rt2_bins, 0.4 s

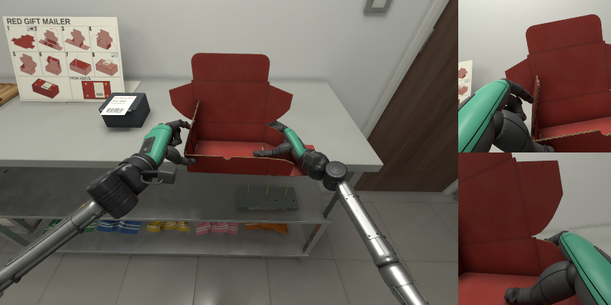R 614 -98 900, 35 82 -44, 86 -10 50, 76, tips 34 8 125, 21 98 127, 4 100 126, -13 96 122, -28 96 106. L 528 101 970, 59 -48 -65, -78 -14 -61, 52, tips 15 -1 125, 15 -92 126, 6 -44 74, -10 -40 66, -22 -39 60. Base. Head 0 38. Camera 128 0 1322, 72 0 -69, 0 -100 0

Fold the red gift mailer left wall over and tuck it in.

0 129 128 126 129 131 128 9 131 124 127 128 128 128 128 129 128 128 133 128 128 131 126 129 120 127 164 137 89 173 127 124 128 128 133 128 128 128 124 128 128 124 129 128 125 128 128 128 128 128
